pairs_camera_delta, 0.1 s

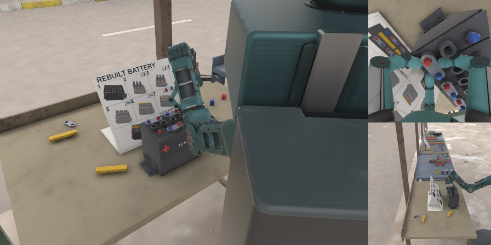R 14 -51 965, -1 82 57, -43 51 -74, 30, tips 0 -24 136, 22 13 136, -19 11 135. Base. Camera 664, 1 -82 -57

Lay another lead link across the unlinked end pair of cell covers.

position x=+0 y=+2 z=+0 rotation rx=+0.1 ry=+0.0 rz=+0.1 grip=-15 thumb thumb_x=+0 thumb_y=+2 thumb_z=-2 index index_x=-6 index_y=-6 index_z=-4 middle middle_x=+3 middle_y=+1 middle_z=-1 | base forward=+0 left=+0 turn_left=+0.0
